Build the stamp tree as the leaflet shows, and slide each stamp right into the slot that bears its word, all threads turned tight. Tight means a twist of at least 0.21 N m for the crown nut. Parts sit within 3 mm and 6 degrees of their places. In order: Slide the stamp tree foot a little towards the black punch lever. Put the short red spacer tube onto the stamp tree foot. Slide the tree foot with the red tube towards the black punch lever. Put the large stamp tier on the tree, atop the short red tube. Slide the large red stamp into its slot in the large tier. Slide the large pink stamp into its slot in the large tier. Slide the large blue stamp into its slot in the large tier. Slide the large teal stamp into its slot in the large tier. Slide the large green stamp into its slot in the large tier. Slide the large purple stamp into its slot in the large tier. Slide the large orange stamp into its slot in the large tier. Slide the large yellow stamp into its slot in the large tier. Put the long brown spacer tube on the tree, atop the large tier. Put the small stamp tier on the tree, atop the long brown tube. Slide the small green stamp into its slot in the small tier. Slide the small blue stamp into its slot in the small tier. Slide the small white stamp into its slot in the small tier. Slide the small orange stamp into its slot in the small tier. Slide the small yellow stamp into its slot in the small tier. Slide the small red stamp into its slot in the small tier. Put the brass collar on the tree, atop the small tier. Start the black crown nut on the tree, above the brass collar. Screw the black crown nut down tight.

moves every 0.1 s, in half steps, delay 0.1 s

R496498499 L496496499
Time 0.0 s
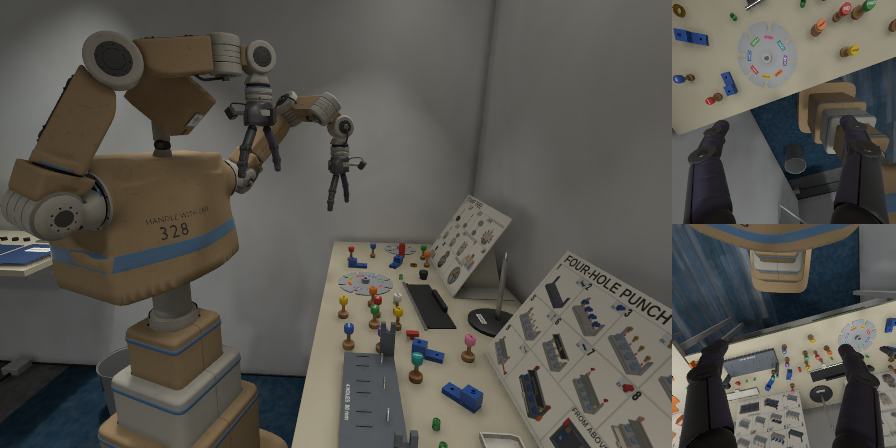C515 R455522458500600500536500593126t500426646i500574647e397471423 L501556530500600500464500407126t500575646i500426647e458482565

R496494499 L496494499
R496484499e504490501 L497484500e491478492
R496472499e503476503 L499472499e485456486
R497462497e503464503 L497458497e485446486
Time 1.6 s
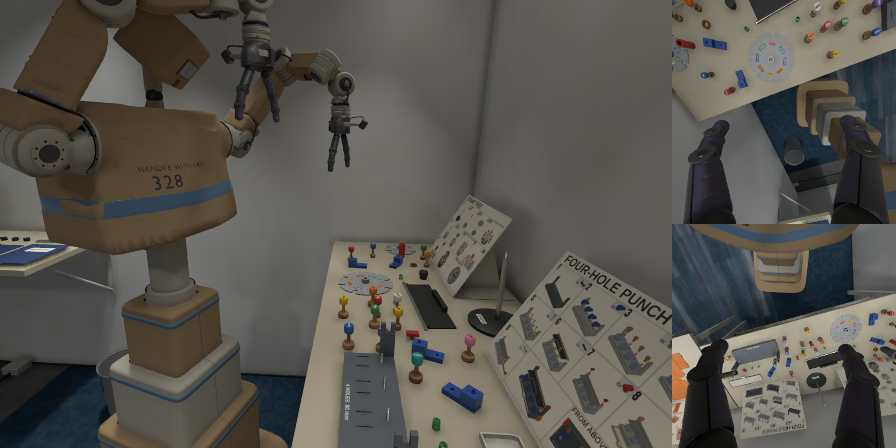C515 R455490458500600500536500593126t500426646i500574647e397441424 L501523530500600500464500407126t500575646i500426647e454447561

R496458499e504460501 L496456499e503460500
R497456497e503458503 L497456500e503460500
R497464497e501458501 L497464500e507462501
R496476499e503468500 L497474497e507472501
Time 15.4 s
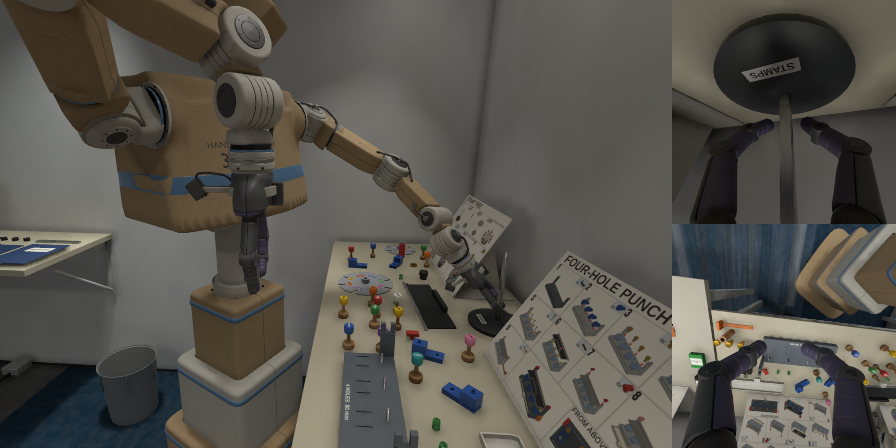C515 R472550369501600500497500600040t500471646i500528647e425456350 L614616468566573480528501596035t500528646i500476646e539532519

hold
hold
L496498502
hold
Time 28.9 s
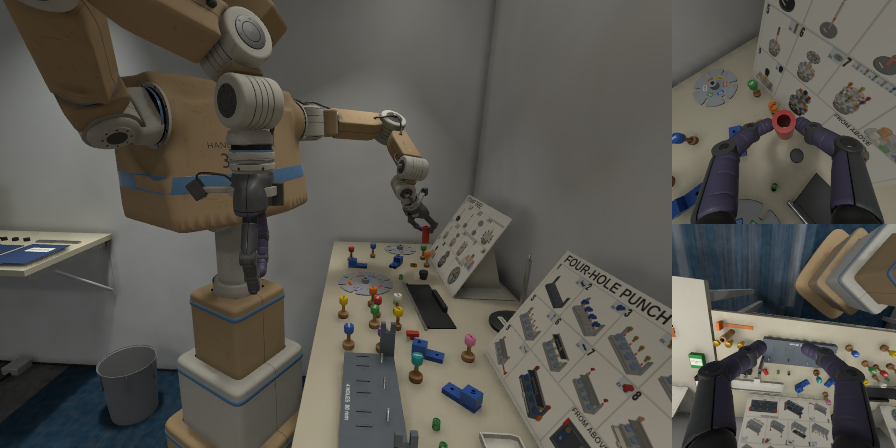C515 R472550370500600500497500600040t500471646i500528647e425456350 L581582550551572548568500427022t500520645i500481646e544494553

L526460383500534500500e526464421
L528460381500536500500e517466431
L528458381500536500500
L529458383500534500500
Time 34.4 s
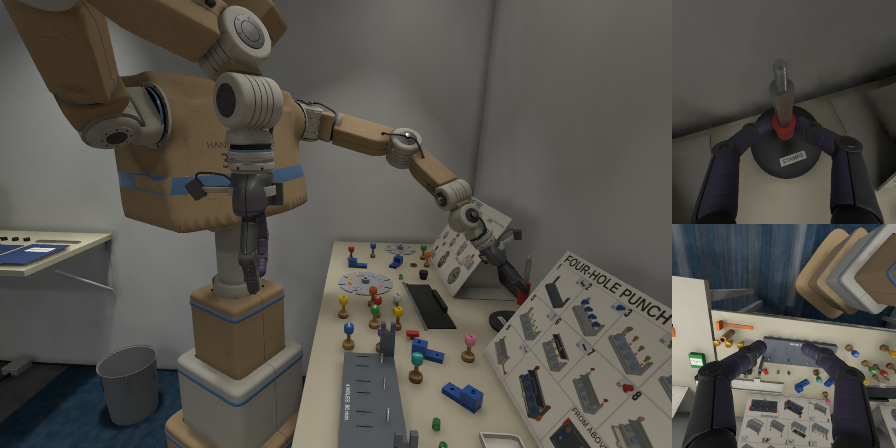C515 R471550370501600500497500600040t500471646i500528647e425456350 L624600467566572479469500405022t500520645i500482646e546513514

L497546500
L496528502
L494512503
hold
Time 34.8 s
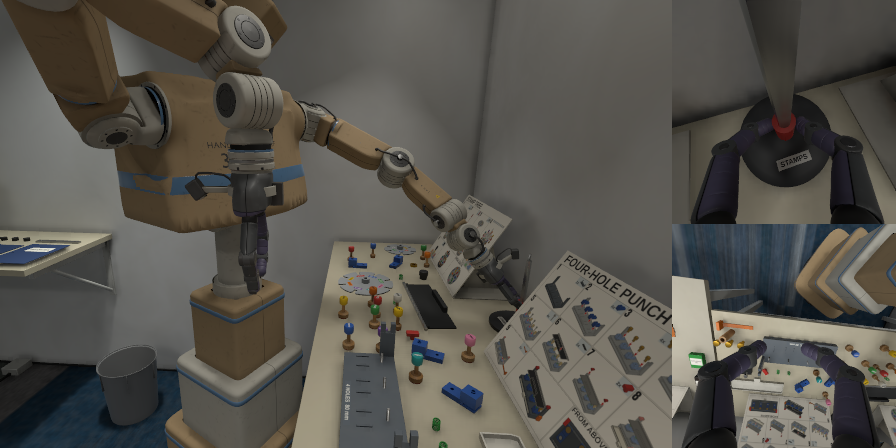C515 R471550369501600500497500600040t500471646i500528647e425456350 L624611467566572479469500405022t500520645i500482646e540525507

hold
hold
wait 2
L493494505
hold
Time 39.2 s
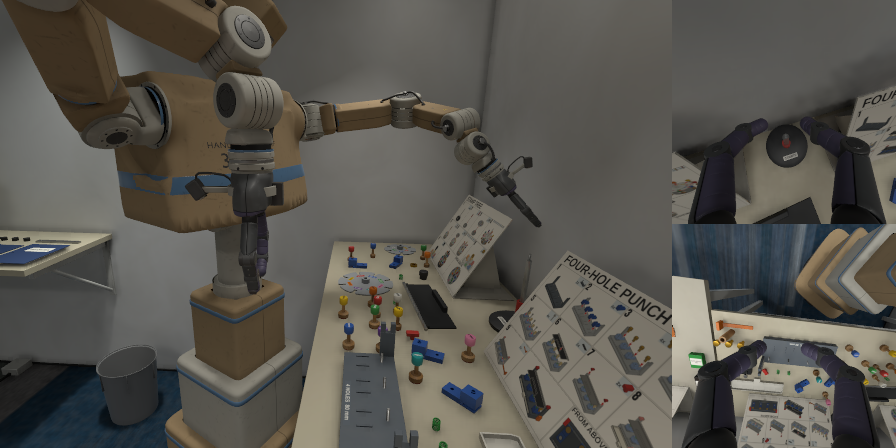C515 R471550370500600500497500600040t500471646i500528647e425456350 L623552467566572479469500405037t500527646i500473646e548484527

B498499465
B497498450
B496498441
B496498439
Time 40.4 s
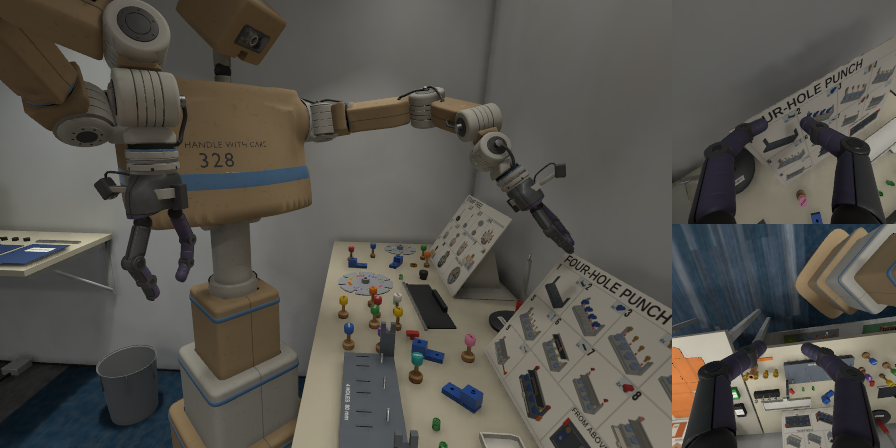C515 R442550363500600500523500597040t500471646i500528647e392457357 L614552418558572462445500416037t500527646i500473646e557484495

hold
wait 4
L489498512503486506500t500501500i500499500
L481498521505468513500
L472500531508448521500t500501500
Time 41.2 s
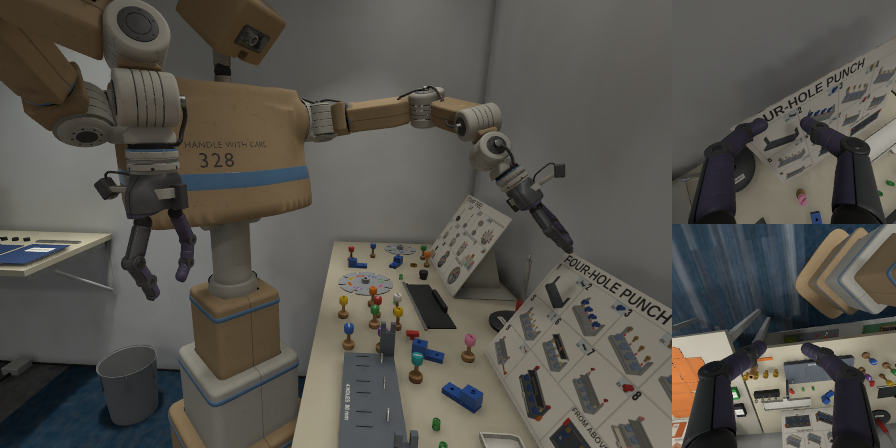C515 R442550364500600500523500597040t500471646i500528647e392456357 L613552419559573465448500414038t500527646i500473646e556484495

L463502540510434528500
L460502547508424532500
L457504553506420535500
L456504557500418535500e447502410
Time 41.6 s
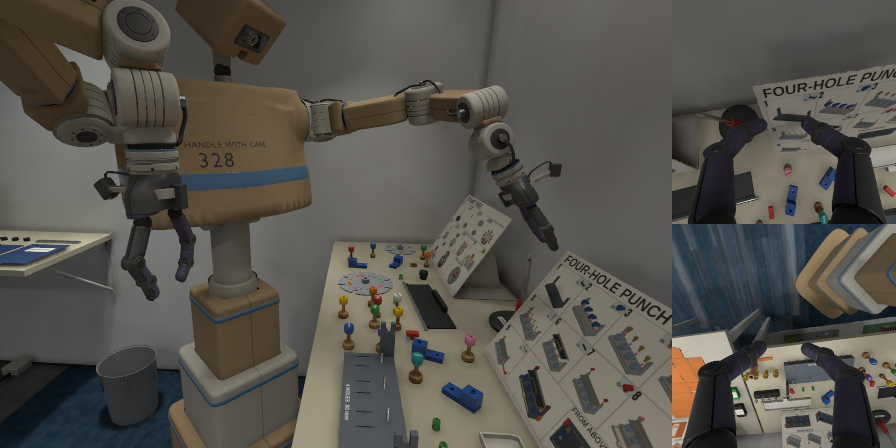C515 R442550363500600500523500597040t500471646i500528647e392456357 L606553429551586497497499400039t500528646i500472646e549483477

L457504558494420536500e446508417
L459498557487420532500e458514442
L457498556483420530500e487504482
L460502561480420528500e521488533
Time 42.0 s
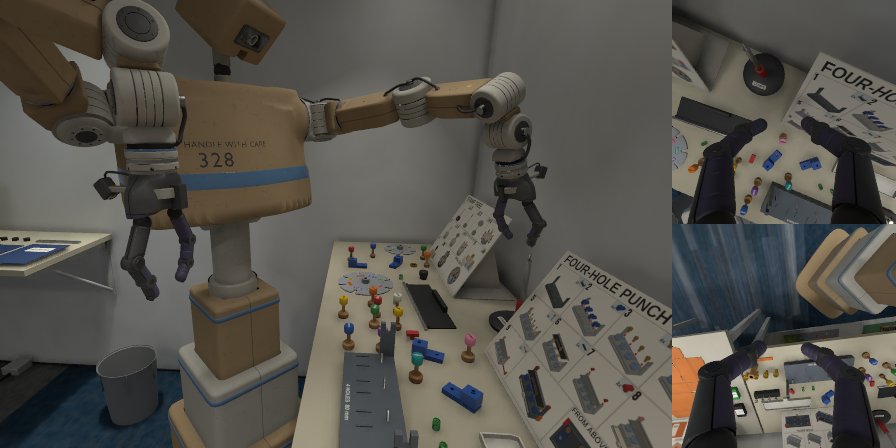C515 R442550363500600500523500597040t500471646i500528647e392456357 L599555439527595513546499411039t500528646i500472646e543483467

L466504564477420525500e547474579
L480506560473420521500e554476604
L497508554470420518500e546484610
L512508546465420514500e537496610
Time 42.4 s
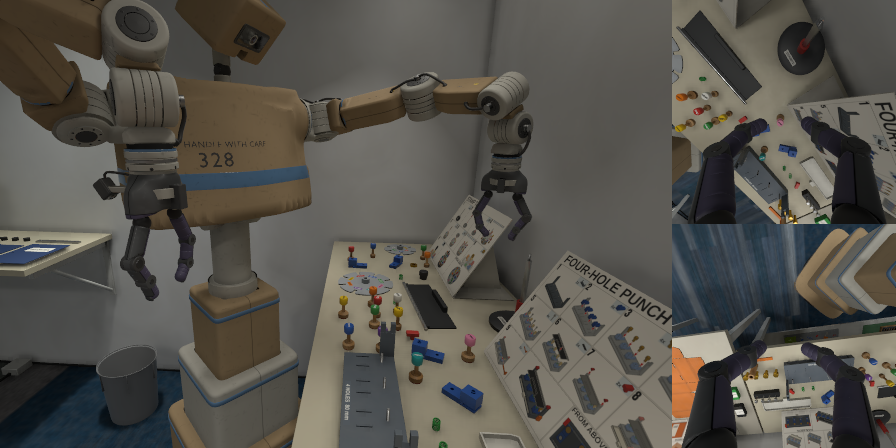C515 R442550364500600500523500597040t500471646i500528647e392456357 L594556451503600502591499458039t500528646i500472646e553478488

L526506537465422509500e530516606
L541504532465422503500
L552506529464420497500
L556506525464422492500
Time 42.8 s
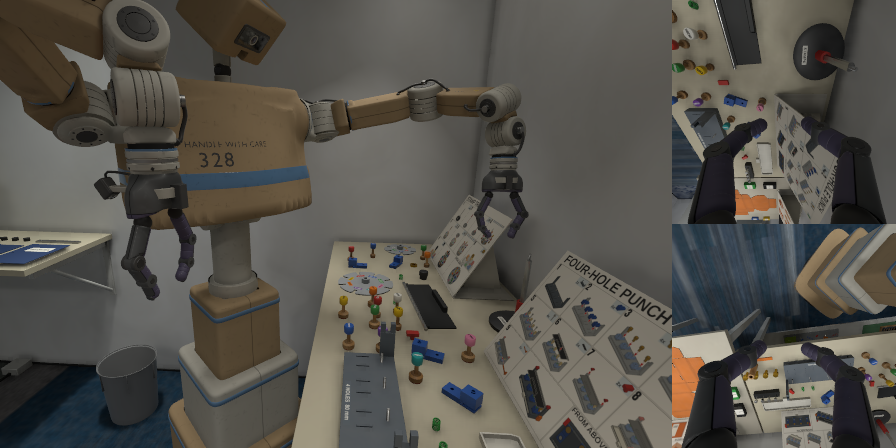C515 R442550364500600500523500597040t500471646i500528647e392456357 L599558457502598481600500507039t500528646i500472646e558480506

L558504523467422486500
L556504522469422480500
L555504520472422477500
L553510519476422473500
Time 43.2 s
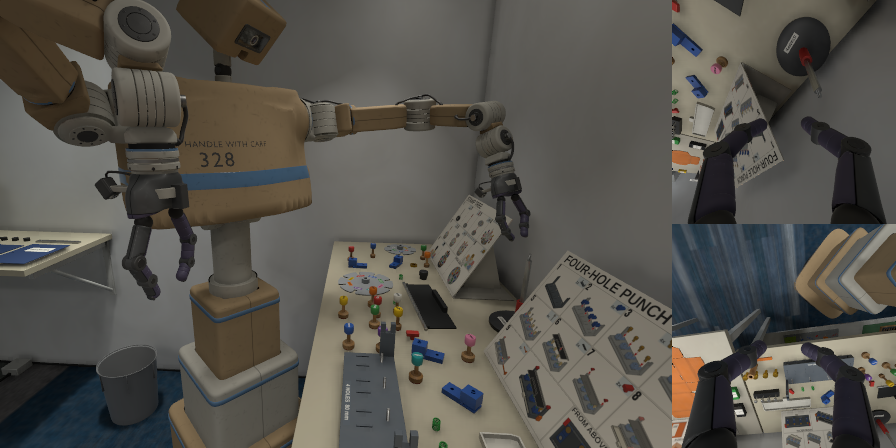C515 R442550364500600500523500597040t500471646i500528647e392456357 L613560461526590466580500560039t500528646i500472646e558488525

L552520518479424470500
L547552514485432470500
L540588510490442475500
L524612506495462482500
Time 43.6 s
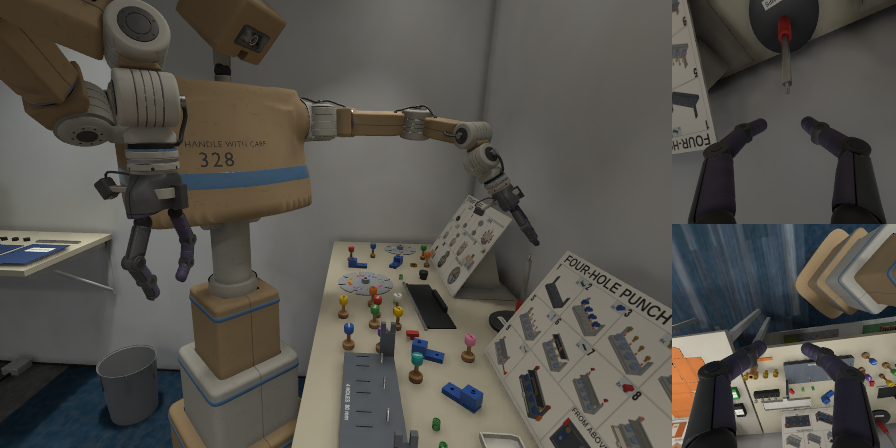C515 R442550364500600500523500597040t500471646i500528647e392456357 L625565466559578477537500593039t500528646i500472646e558495528

L507620504498484490500e501560449
L497624503500496494500e496562448
L494622500
L493616499
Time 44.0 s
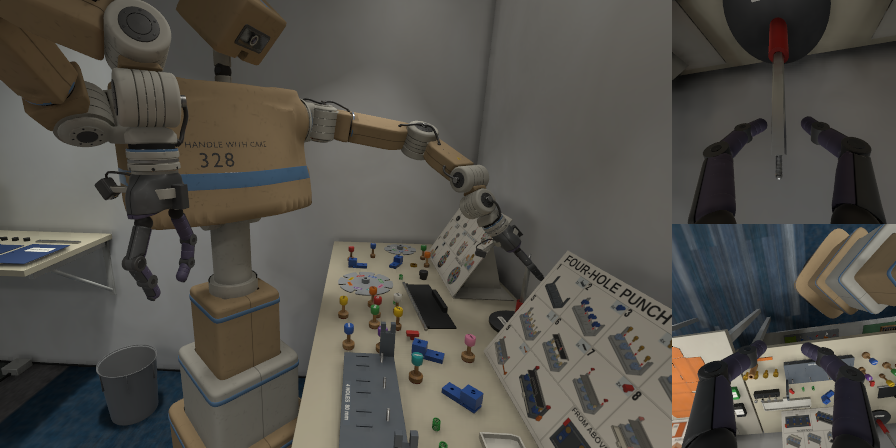C515 R442550364500600500523500597040t500471646i500528647e392457357 L630590467568572487519500598039t500528646i500472646e558507517

L494606497
L494580497
L491550498
L493526499
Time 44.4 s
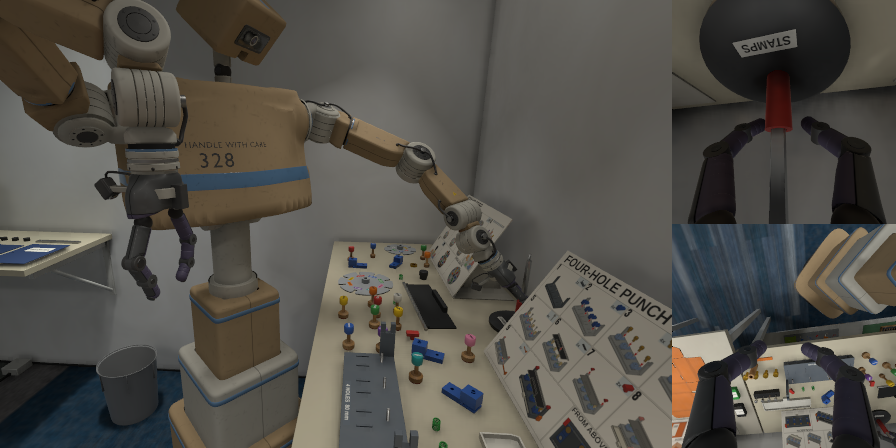C515 R442550364500600500523500597040t500471646i500528647e392457357 L630612467568572487519500598039t500528646i500472646e554522507

hold
L496500499
hold
hold
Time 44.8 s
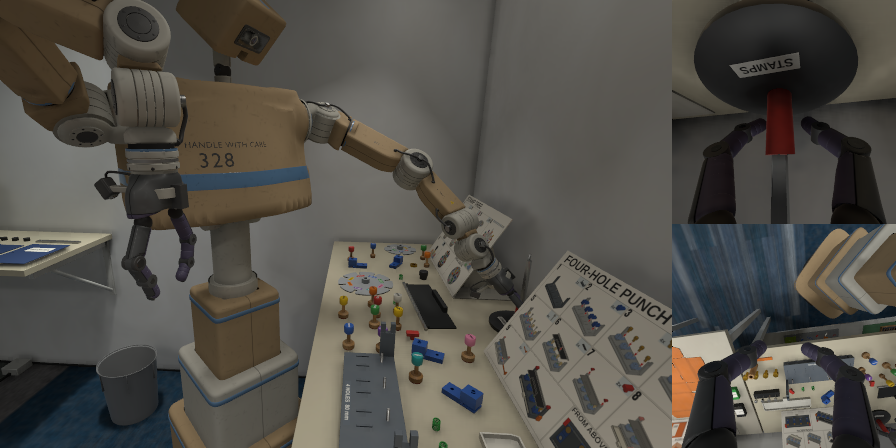C515 R442550364500600500523500597040t500471646i500528647e392457357 L630616467568572486519500598039t500528646i500472646e552526505

hold
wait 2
L494494500
hold
hold
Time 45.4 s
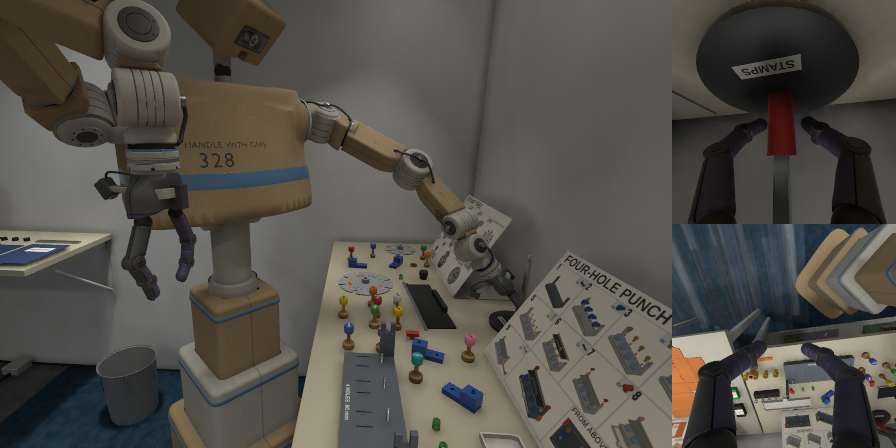C515 R442550364500600500523500597040t500471646i500528647e392457357 L629616466568572486520500598039t500528646i500472646e552525505

hold
Lt500496500i500505500
hold
Lt500496500
Lt500496500i500505500
Lt500496500i500504500
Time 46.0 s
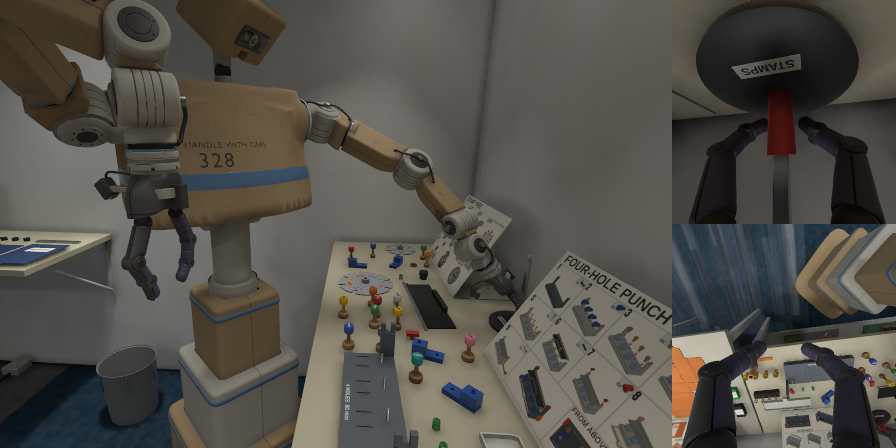C515 R442550364500600500523500597040t500471646i500528647e392457357 L629616466568572486520500598031t500524646i500477646e552525505

Lt500496500i500504500
Lt500496500i500504500
Lt500496500i500504500
Lt500496500i500504500
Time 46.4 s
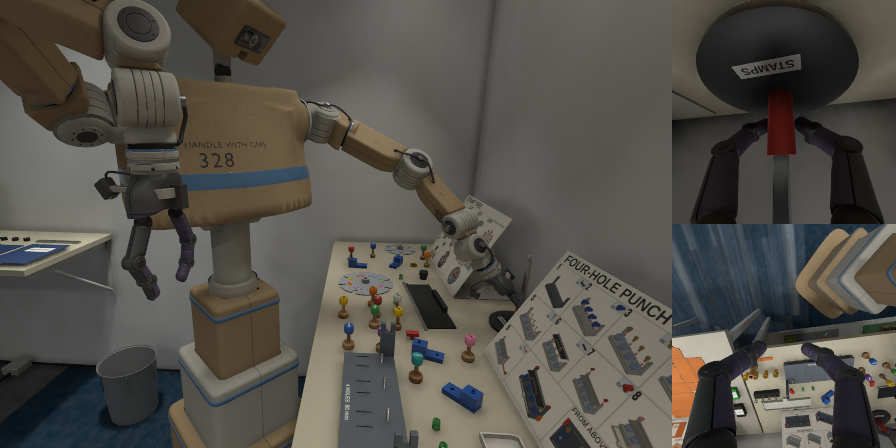C515 R442550364500600500523500597040t500471646i500528647e392457357 L629616467568572486520500598022t500519646i500481646e552525505

Lt500496500i500505500
Lt500496500
Lt500496500i500505500
Lt500496500i500505500
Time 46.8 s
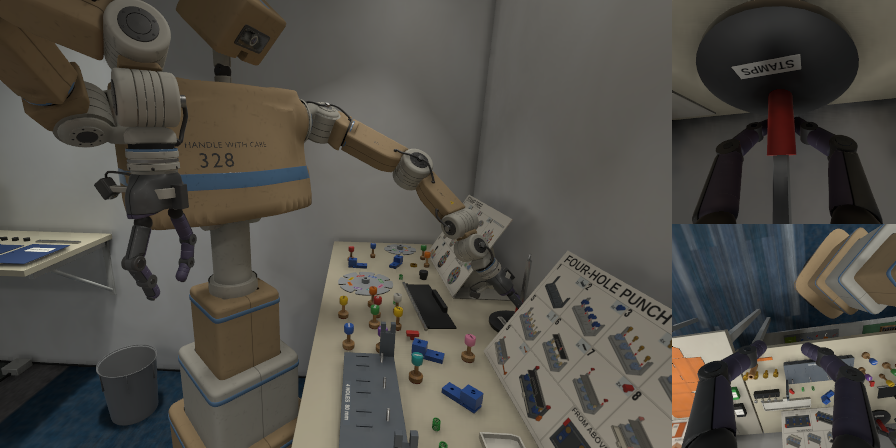C515 R442550364500600500523500597040t500471646i500528647e392457357 L629616467568572486520500598011t500514646i500487646e552525505

Lt500496500i500505500
Lt500496500i500505500
Lt500496500i500505500
Lt500496500i500504500
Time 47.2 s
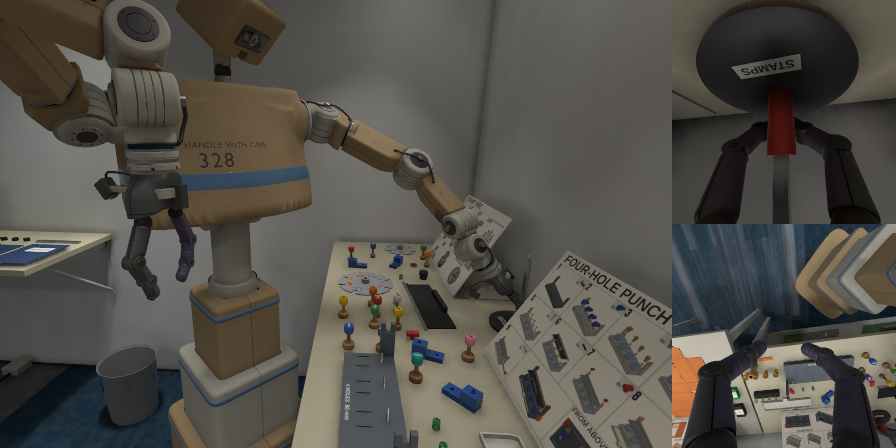C515 R442550364500600500523500597040t500471646i500528647e392457357 L629616466568572486520500598001t500509646i500492647e552525505

Lt500499500i500503499
L493494499t500491496i500514493
L487494499t500496498i500507497
L479494499500502500500t500497499i500505498
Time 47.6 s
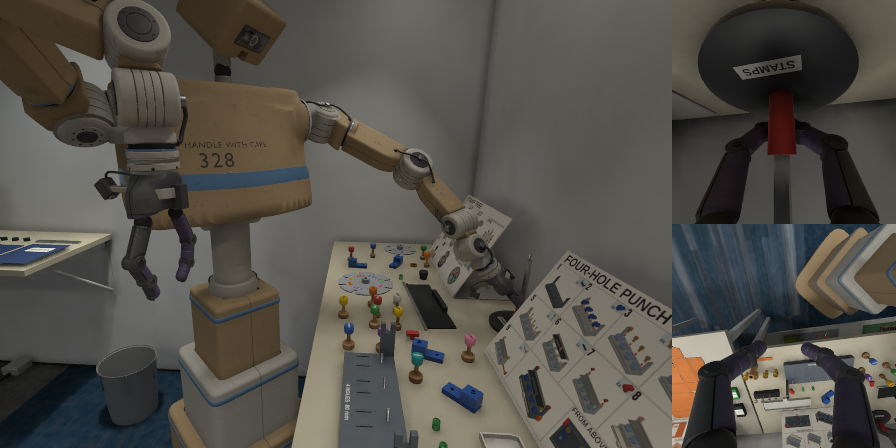C515 R442550364500600500523500597040t500471646i500528647e392457357 L629616466568572486520500598000t500507646i500495646e552525505

L470496503t500489495i500516492
L459498506t500480489i500529482
L445498509t500476486i500534477
L440498510t500478487
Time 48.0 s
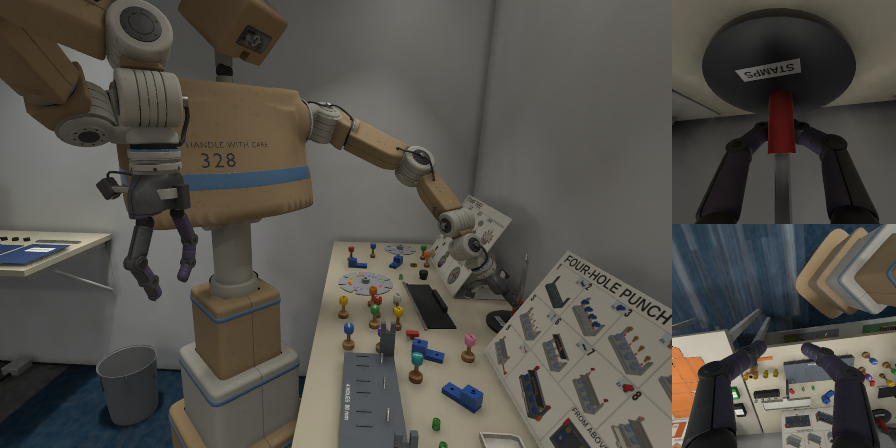C515 R442550364500600500523500597040t500471646i500528647e392457357 L625616467569571486520500598000t500506645i500494647e553523509

L438498508e505488518
L442498507
L445498507
L444498508
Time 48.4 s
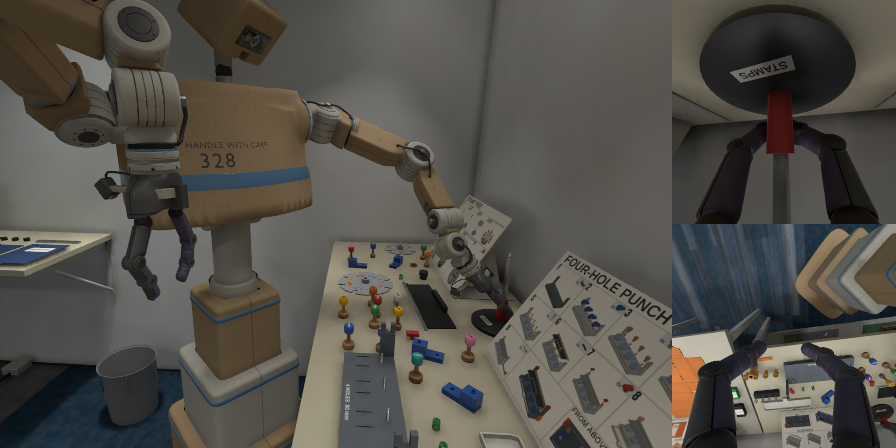C515 R442550364500600500523500597040t500471646i500528647e391457357 L616616469569571486520500598000t500504644i500496646e555521514

L442498510
L449498508
L463498504
L480498501
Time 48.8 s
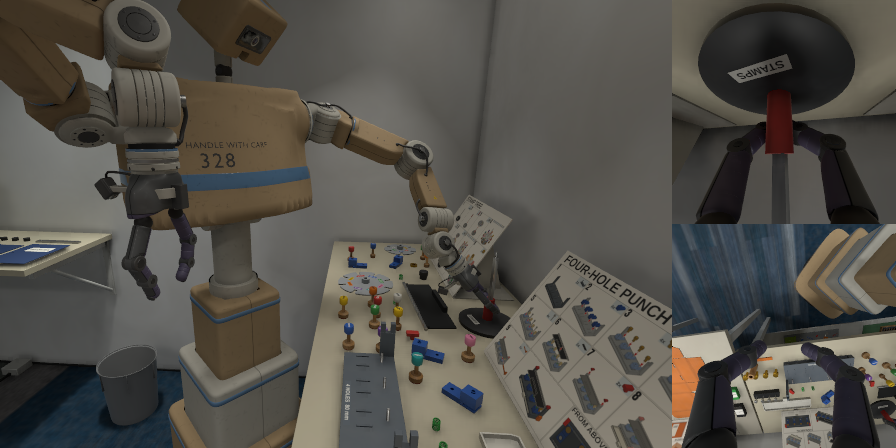C515 R442550364500600500523500597040t500471646i500528647e391457357 L608616471569571486520500598000t500503644i500496646e555520518

L496498499
L501498499
L501498499
hold
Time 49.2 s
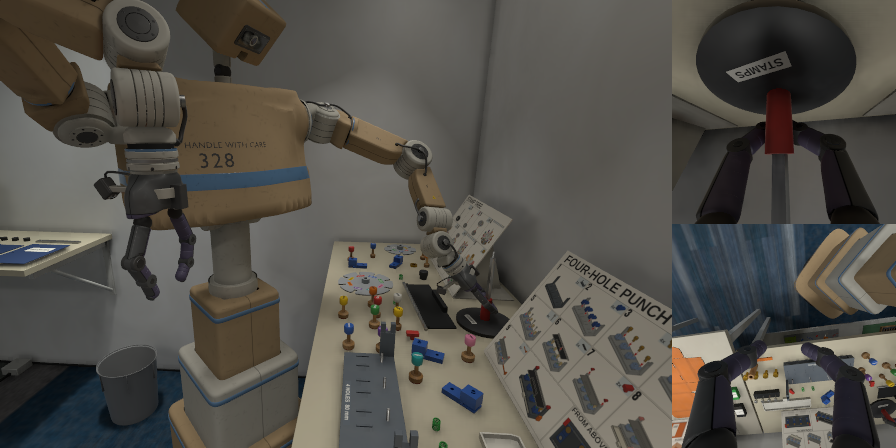C515 R442550364500600500523500597040t500471646i500528647e392457357 L608616470568572486520500598000t500503644i500496646e555520519

Lt500483490i500529481
Lt500482489i500531479
Lt500481489i500533478
hold
Li500534477
hold
Lt500484490i500530480
Lt500490494i500522487
Lt500497498i500512494
Lt500501499i500506496
L499498501t500507500i500498498
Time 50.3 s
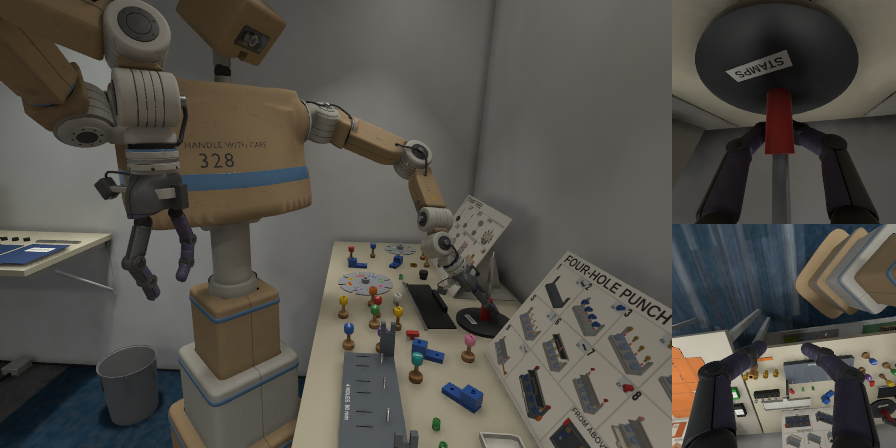C515 R442550364500600500523500597040t500471646i500528647e392457357 L608616470568572486520500598000t500505644i500494647e555520518

Lt500518501i500485500
L497496500t500522501i500476501
Lt500519501
Lt500509500
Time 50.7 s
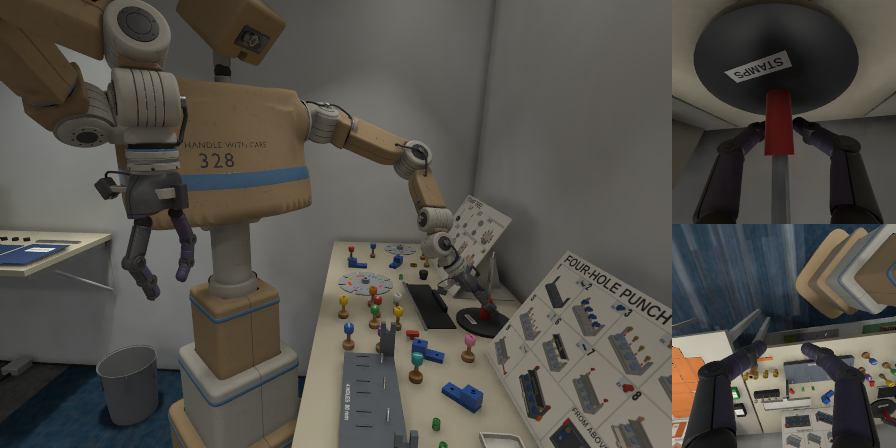C515 R442550364500600500523500597040t500471646i500528647e392457357 L608616470568572486520500598022t500521645i500483647e555520518

Li500495500
Li500499499
hold
Lt500499501i500501500
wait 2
Lt500499500i500501500
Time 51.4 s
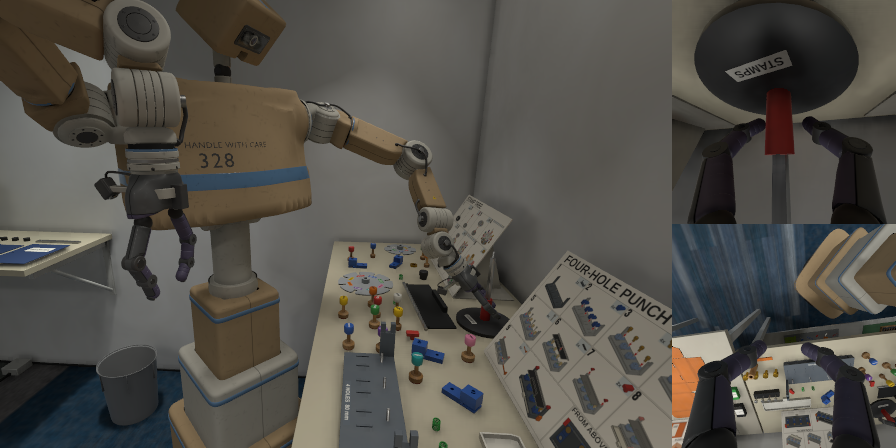C515 R442550364500600500523500597040t500471646i500528647e392457357 L608616470568572486520500598042t500529646i500471647e555520518

L497494500
L497482500
L497464500
L499434501
L499404501
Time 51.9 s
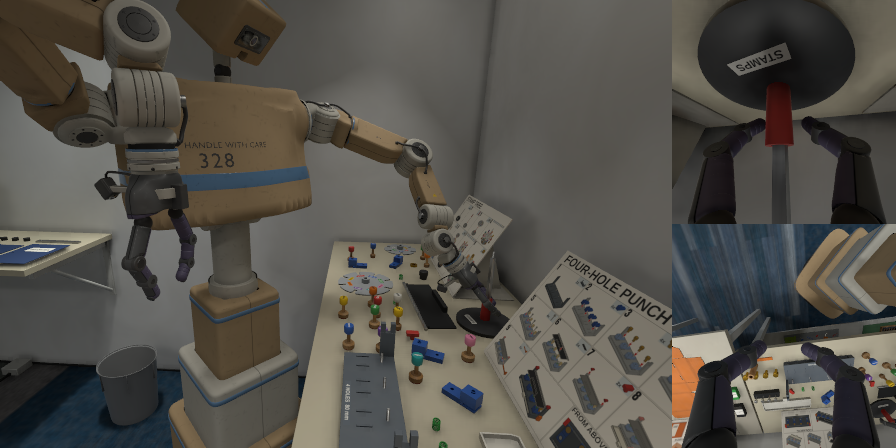C515 R442550364500600500523500597040t500471646i500528647e392457357 L608613470568572486520500598041t500529646i500471647e555518520

L499382501e509438538
L499370499
L499364499
L500364500
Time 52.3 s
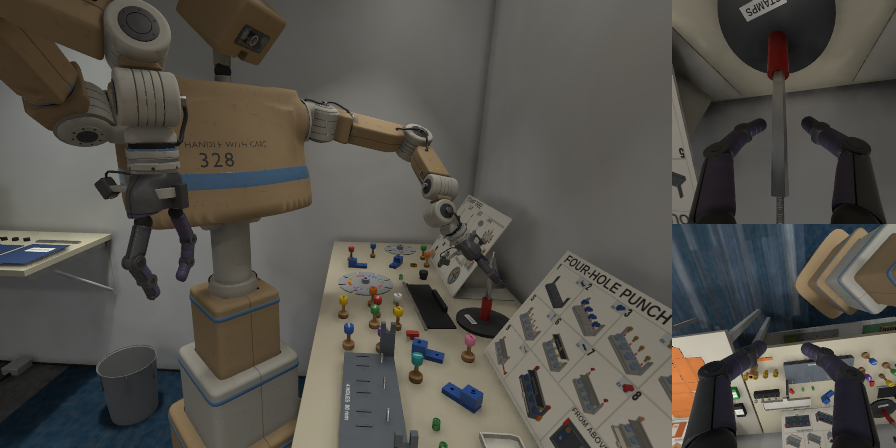C515 R442550364500600500523500597040t500471646i500528647e392457357 L608587470568572485521500598041t500529646i500472647e556504531

L499372501
L499380501
L499408501
L499434499
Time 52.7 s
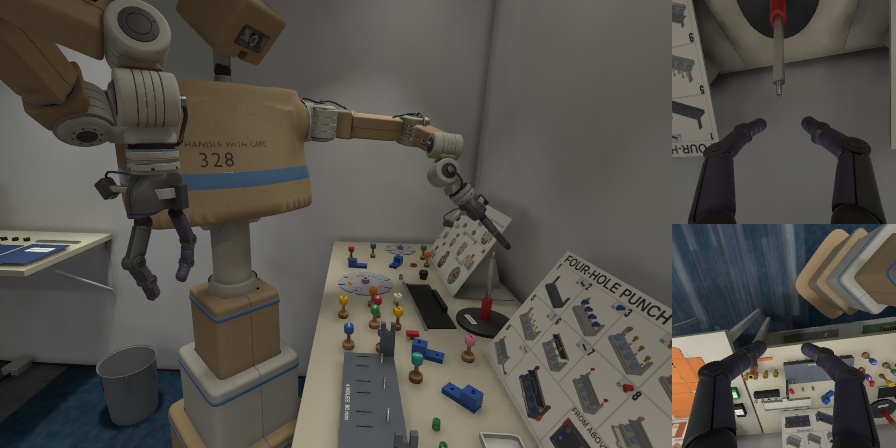C515 R442550364500600500523500597040t500471646i500528647e392457357 L608565470568572485521500598041t500529646i500472647e556497534

L499466499
L497486500
L497494500
hold
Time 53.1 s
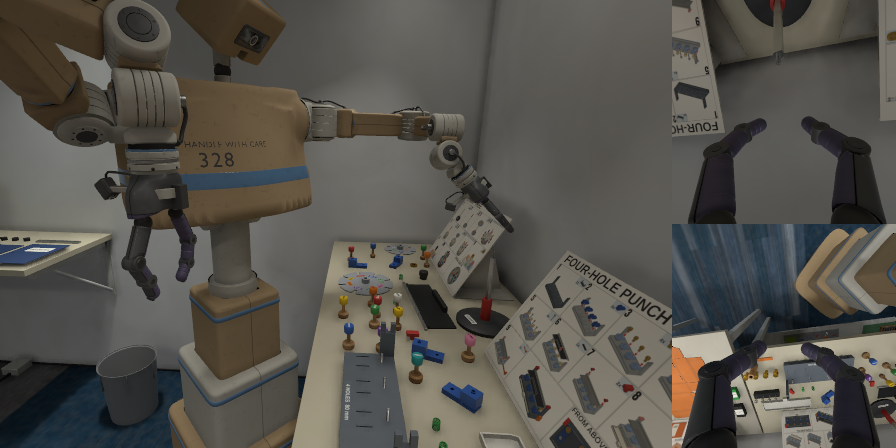C515 R442550364500600500523500597040t500471646i500528647e392457357 L608556470568572486521500598041t500529646i500472647e556495533

hold
B500501507
B500503520
B500506535
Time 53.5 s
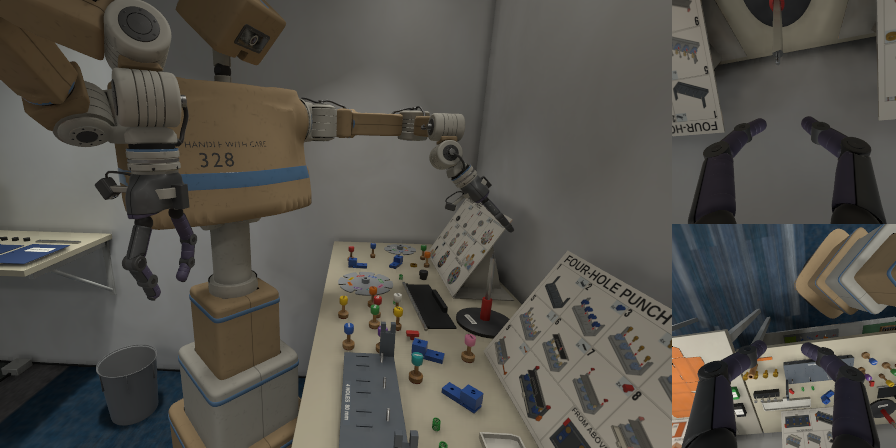C515 R443550364500600500522500598040t500471646i500528647e393456357 L608556472568572486520500598041t500529646i500472647e556495534

B500508548
B500510561
B500512569
B500513573
